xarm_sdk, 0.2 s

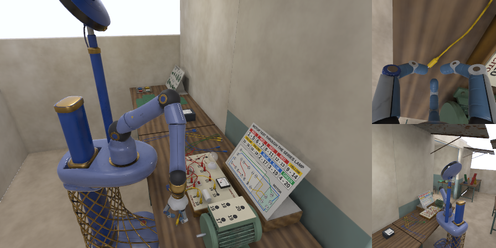R 368 -241 43, -1 0 -100, 100 10 -1, 28, tips 0 -22 133, 20 11 133, -19 11 133. Base. Camera 422 -904 909, -3 88 -48, 100 3 1
arm.set_servo_cartesian([367.7, -240.9, 42.9, -179.7, -0.2, 95.5])
arm.set_gripper_position(167)
arm.move_thumb(0.0, -21.7, 132.8)
arm.move_index(19.6, 10.7, 132.7)
arm.move_middle(-18.8, 11.3, 132.9)
base.move(0.0, 0.0, 0.0)

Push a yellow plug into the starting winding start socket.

arm.set_servo_cartesian([368.2, -237.8, 25.6, -179.7, -0.2, 94.5])
arm.set_gripper_position(168)
arm.move_thumb(0.0, -22.4, 133.2)
arm.move_index(19.5, 10.6, 132.8)
arm.move_middle(-18.7, 11.3, 132.9)
base.move(0.1, -0.2, 0.0)
